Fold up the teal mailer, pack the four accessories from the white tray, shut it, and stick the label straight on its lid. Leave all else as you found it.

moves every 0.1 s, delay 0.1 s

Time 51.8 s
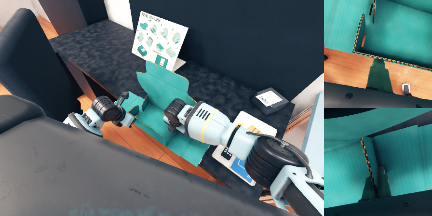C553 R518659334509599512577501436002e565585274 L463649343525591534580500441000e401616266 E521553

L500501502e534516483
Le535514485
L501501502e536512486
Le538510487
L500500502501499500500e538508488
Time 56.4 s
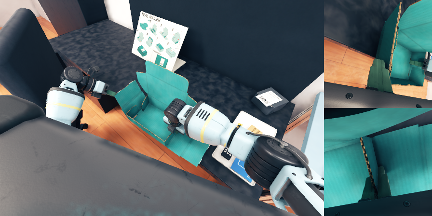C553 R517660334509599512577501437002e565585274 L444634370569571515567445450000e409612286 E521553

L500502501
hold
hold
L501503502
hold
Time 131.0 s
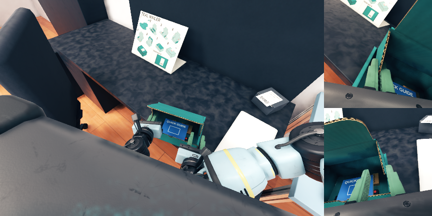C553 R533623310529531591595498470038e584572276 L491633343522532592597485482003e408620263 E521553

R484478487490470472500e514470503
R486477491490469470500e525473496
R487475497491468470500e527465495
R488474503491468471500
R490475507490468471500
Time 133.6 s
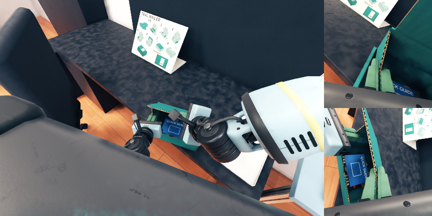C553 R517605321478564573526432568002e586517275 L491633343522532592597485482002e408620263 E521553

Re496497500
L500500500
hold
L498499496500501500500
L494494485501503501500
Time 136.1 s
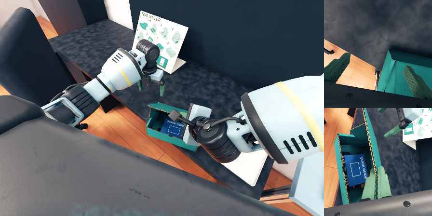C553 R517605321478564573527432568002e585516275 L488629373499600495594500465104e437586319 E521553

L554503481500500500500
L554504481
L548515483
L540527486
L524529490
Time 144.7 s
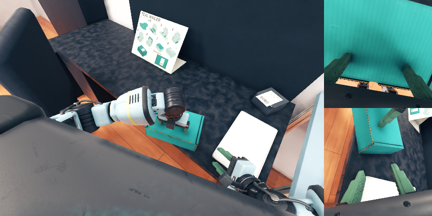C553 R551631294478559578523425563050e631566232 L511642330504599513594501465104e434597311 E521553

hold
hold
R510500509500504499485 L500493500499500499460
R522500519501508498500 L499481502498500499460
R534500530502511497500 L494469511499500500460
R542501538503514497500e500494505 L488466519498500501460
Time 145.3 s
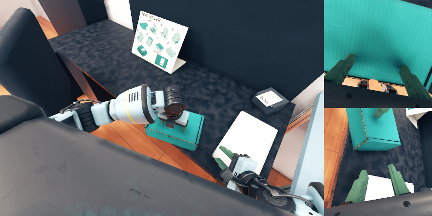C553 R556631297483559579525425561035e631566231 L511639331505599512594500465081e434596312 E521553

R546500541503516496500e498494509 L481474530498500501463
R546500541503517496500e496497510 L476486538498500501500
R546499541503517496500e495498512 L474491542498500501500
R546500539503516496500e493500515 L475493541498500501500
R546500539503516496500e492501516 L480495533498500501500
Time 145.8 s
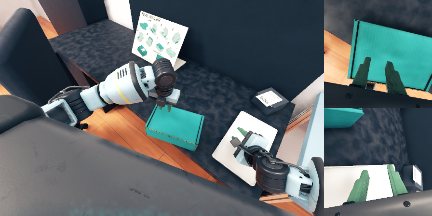C553 R580631320511554583536420547035e630564236 L500626347503600508594500465030e428587318 E521553

R546500539503516496500e490502518 L486496524
R546500539503517496500e488503520 L492498512
R545500538502517496500e485505522
R545499538502516496500e483505524
R544500537503515496500e480506525
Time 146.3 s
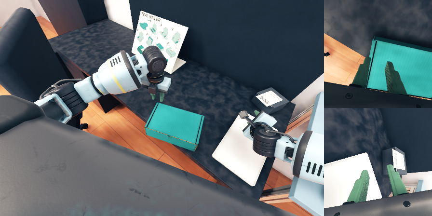C553 R606631341541548578543415531035e624565246 L493624358502600506594500465030e425583319 E521553

R535500530503513497500
R524499521502509497500
R512500510500505498500
hold
R500500500
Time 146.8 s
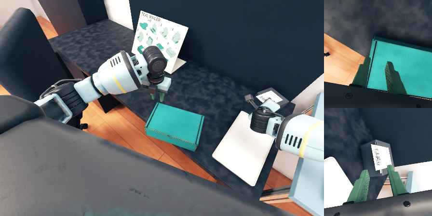C553 R622631355558543569543412519035e615568256 L493625358502600507594500465030e425583319 E521553

hold
R501502500
R502505502501500497500
R505508504503500494500
R508513506505500490500
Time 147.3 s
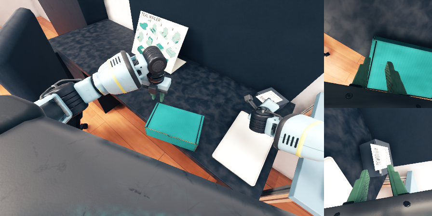C553 R623632356560540569540410517035e614569256 L493625358502600507594500465030e425583320 E521553

R511516508505499487500
R511517510505499487500
R512514512505500488500
R513512514504500492500
R514509515
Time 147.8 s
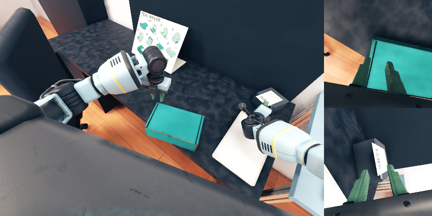C553 R630640361566520572520402509035e602580261 L493625358502600507594500465030e425583319 E521553

R513505513500500500500
R509502509
R505501505
hold
hold
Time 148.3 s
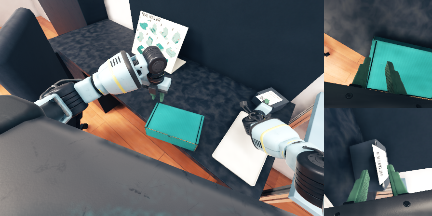C553 R635643367566519573519402508035e590586265 L493625358502600507594500465030e425583319 E521553

R500500500500500500465
hold
hold
hold
hold
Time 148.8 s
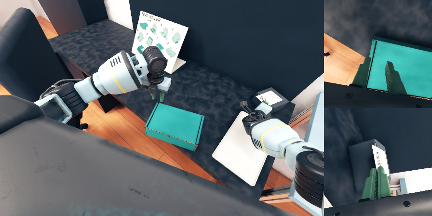C553 R635642367566518572519402508001e590586265 L493625358502600507594500465030e425584320 E521553

hold
hold
hold
R497502499 L501500501
R493500497 L501500501499499500500
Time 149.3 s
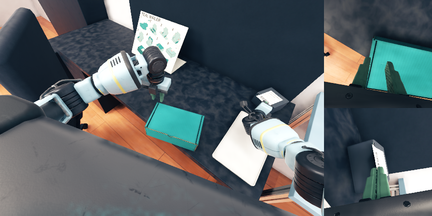C553 R635642367567517572518402507001e590586265 L494625358502600507594500465030e425584320 E521553

R485500493
R476500490
R476499490e514491497
R480498492
R481498492
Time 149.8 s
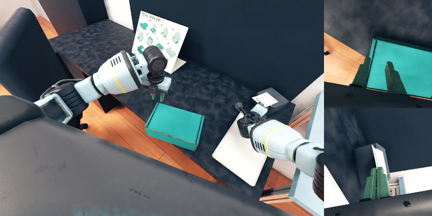C553 R626640363566519573519402508000e598583263 L494624358502600506594500466030e426583320 E521553

R480498491
R476499490
R479497491
R481497492
R480496492
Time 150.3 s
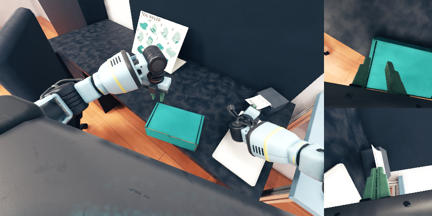C553 R614639358566519573519402508000e601581262 L494624358502600506594500466030e426583320 E521553

R479482491
R477467491e513481500 L500500500
R471466489e510481502
R464474488500498500500e504488503
R458486488500493500500e501494502
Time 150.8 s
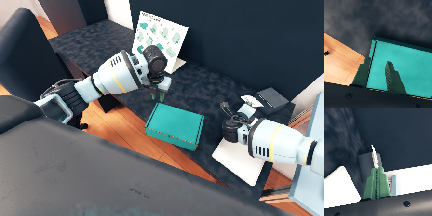C553 R600627352566520573519402509000e605575262 L494625358502600506594500466030e426583320 E521553

R454493489501489500500e499498502
R451499488501487500500e497501502
R450501487500486500500e496502503
R450501488500486500500e494502503
R451502487500486500500e492503504
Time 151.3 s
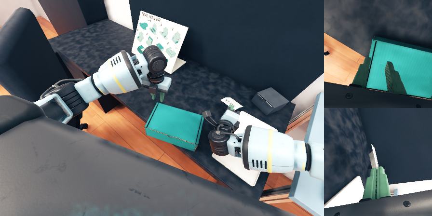C553 R574624345548519586517402513000e605574263 L494625358502600506594500466030e426583319 E521553

R451501487500486500500e491503505
R451501487500486500500e490504506
R451501487500486500500e488504507
R450501487500486500500e487503507
R450501486500486500500e485504508
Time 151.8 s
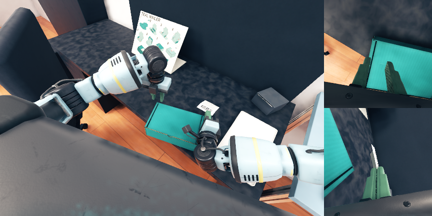C553 R547625338523519595513402516000e599576266 L494625358502600506594500466030e426583319 E521553

R450501486500486500500e484504508
R451501486500486500500e483504508
R453500486500486500500e483503508
R461501488500489500500e485503506
R472501492500492500500e489502504
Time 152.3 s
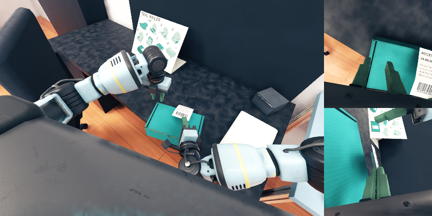C553 R521625330498519598508402519000e590578270 L494625358502600506594500466030e426583319 E521553

R485500496e494500502
hold
hold
R501500500500499501500
hold
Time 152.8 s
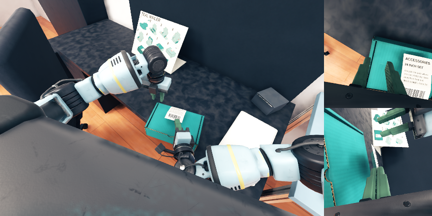C553 R515625329493519598507402519000e587578271 L494625358502600506594500466030e426583319 E521553

R500500500500500500500
hold
R500502499
R500504498500501500500
R500507496
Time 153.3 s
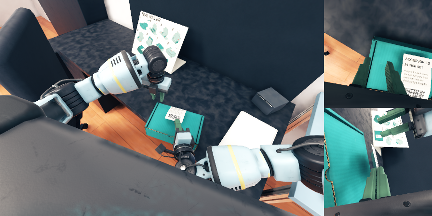C553 R515626328493519598508402519000e587579271 L494625358502600506594500466030e426583319 E521553

R499508495500501501500
R500509496
R500510498 L501500500
R499512498 L508502497
R498513496 L516504492
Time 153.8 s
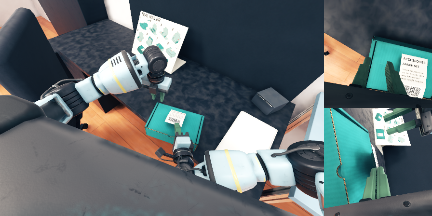C553 R515630327494519598509402519000e586582270 L494625358502600506594500466030e426583320 E521553

R499514496e494507499 L525507487
R500514496 L532509484
R500512497 L535512484
R499508499 L533516485
R499504500 L528524486
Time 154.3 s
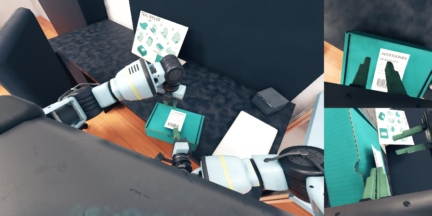C553 R514637325494519598509402519000e584586268 L510630351502600506594500466030e437587319 E521553

L521529490501500499500e515509493
L511523495
L503513498
L500509499
L500508500
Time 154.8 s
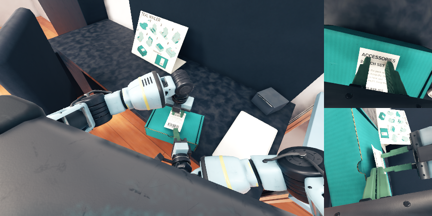C553 R514638325494519598509402519000e583587268 L517641347502600507594500466030e445591316 E521553

R500500500
hold
hold
R500498500
R500496500500500500510
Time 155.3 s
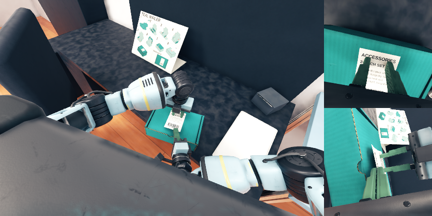C553 R515638325494519598509402519000e583587268 L517642347502600507594500466030e445591316 E521553

hold
hold
hold
R500499498
R497499491
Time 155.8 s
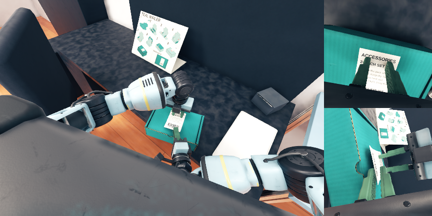C553 R514637325494519598509402519010e584587268 L517642347502600507594500466030e445591316 E521553

R494499483 L500503500
R492499479 L499497497
R496498478500500500540e503513489 L497491491
R516491476500500500540e525508482 L492492482
R539484473500500500540e546499475 L490498475
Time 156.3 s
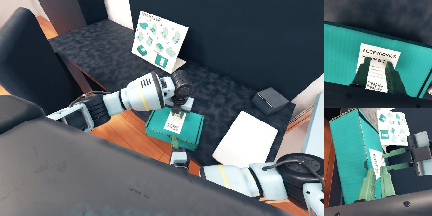C553 R513636314494519598509402520018e584591265 L516639344503600507594500466030e444591315 E521553

R550481473501500500534e554492469 L494505482
R552480474e555489463 L499507494
R551481474e555489454 L500508499
R549482474500500500500e550485451 L499507499
R540484478e540486454 L498497496
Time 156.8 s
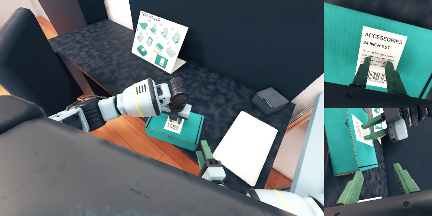C553 R539626299494519598509402520060e611587247 L514642338503600507594500466030e439594313 E521553

R529489485e527489464 L496491491
R515495493e513494481 L493492482
L490497476
R500500500 L493504482
L498507494
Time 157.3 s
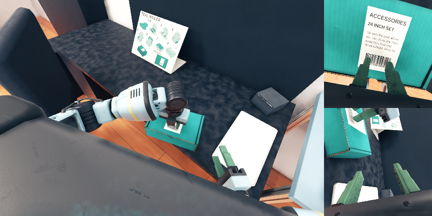C553 R550621294494519598508402519060e624582232 L511640330503600507594500466030e435596312 E521553

L500508500
L500507500
L498494501501500500500
L494481502503500499500
L483471505505500498500
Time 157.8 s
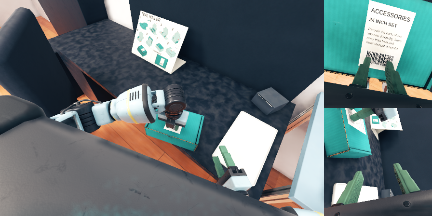C553 R550621294494519598509402519060e624582231 L510639329503600508594500466030e434597312 E521553

L469470506507500497530
L458478507508500497500e453487500
L451488506507500497500
L450492506507500497500
L450493507507500498500
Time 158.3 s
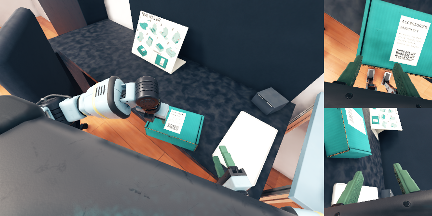C553 R550621294494519598509402519060e624582231 L490628333508597522594500466060e414591312 E521553

L449493507507500498500
L451493506507499497500
L460495504506500498500
L472496503504500499500
L486498502502500499500
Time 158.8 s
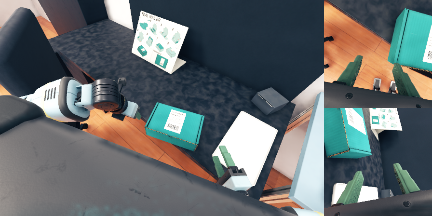C553 R550621294494519598508402519060e624582232 L465624335512593534594500465060e385579301 E521553

L496500501
hold
hold
hold
hold
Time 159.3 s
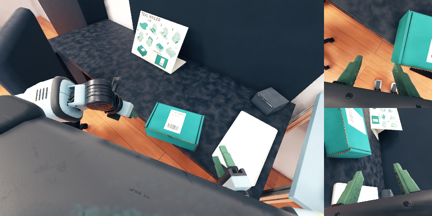C553 R550621294494519598509402519060e624582231 L463624336513593535594500465060e381576298 E521553

hold
hold
hold
hold
hold
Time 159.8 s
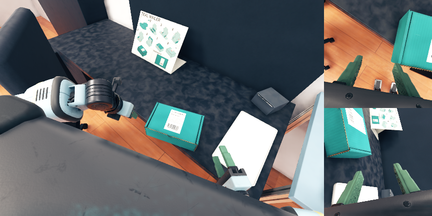C553 R550621294494519598509402519060e624582232 L463624336513593535594500465060e381576298 E521553

done
